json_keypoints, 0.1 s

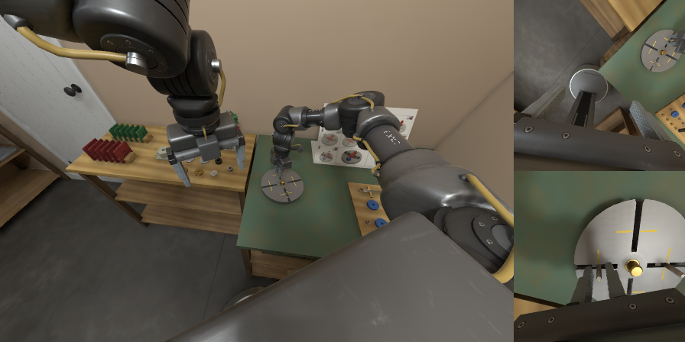R 574 -344 44, 0 0 -100, -100 -3 0, 22. L 384 -45 389, 0 0 -100, 0 -100 0, 110. Base. Camera 122 -32 674, 60 -26 -76, -40 -92 0
{"right": {"points": [574.9, -344.9, 164.0, 595.3, -343.9, 43.9, 553.5, -345.0, 44.1]}, "left": {"points": [384.3, -44.8, 509.1, 384.3, -109.9, 389.1, 384.2, 20.1, 389.0]}, "base": [0.0, 0.0, 0.000]}

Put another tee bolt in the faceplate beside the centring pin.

{"right": {"points": [573.9, -344.7, 185.7, 595.3, -344.1, 65.8, 553.5, -345.2, 65.6]}, "left": {"points": [384.0, -44.8, 509.1, 384.0, -109.9, 389.1, 383.9, 20.1, 389.1]}}
